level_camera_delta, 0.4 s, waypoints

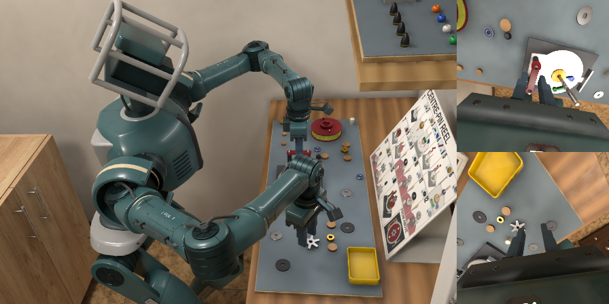R 97 872 783, 0 100 0, -61 0 -79, 33. L 118 872 1123, -1 100 -1, -14 -1 -99, 23. Base. Camera 976, -7 60 79, 99 11 0

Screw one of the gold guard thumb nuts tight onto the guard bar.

R500500500 L500488500500500500499 B500500500
